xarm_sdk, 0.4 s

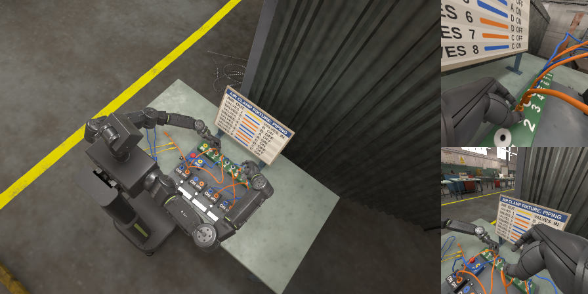R 372 -422 435, -15 55 -82, 97 26 0, 14, tips 12 21 104, 13 58 105, 5 36 62, -8 34 56, -18 32 50. L 507 -205 66, -52 -59 -62, -77 64 4, 3, tips 14 -29 104, 13 -49 105, 6 -38 53, -8 -36 47, -18 -35 42. Base. Camera -120 -539 1652, 38 19 -90, 62 -78 10
right.set_servo_cartesian([372.0, -421.8, 434.6, -179.8, -35.1, 105.1])
right.set_gripper_position(150)
right.move_thumb(12.2, 20.5, 104.1)
right.move_index(13.0, 58.5, 105.5)
right.move_middle(4.8, 36.3, 62.4)
right.move_ring(-8.4, 33.5, 55.6)
right.move_little(-18.1, 32.4, 50.3)
left.set_servo_cartesian([507.0, -205.2, 66.0, 176.6, -51.6, -126.9])
left.set_gripper_position(27)
left.move_thumb(13.7, -28.5, 104.5)
left.move_index(13.3, -49.2, 104.7)
left.move_middle(5.8, -38.2, 53.0)
left.move_ring(-8.4, -35.9, 47.0)
left.move_little(-18.3, -35.2, 42.5)
base.move(0.0, 0.0, 0.0)

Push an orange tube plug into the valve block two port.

right.set_servo_cartesian([372.0, -421.4, 435.0, -179.8, -35.0, 105.1])
right.set_gripper_position(151)
right.move_thumb(12.3, 20.3, 104.1)
right.move_index(12.8, 58.2, 105.4)
right.move_middle(4.7, 36.4, 62.6)
right.move_ring(-8.5, 34.4, 54.9)
right.move_little(-17.9, 32.4, 50.3)
left.set_servo_cartesian([507.0, -205.6, 68.8, 176.4, -51.6, -126.7])
left.set_gripper_position(0)
left.move_thumb(15.4, -56.5, 91.5)
left.move_index(18.4, -24.0, 91.6)
left.move_ring(-8.5, -36.1, 47.0)
left.move_little(-18.0, -35.2, 42.4)
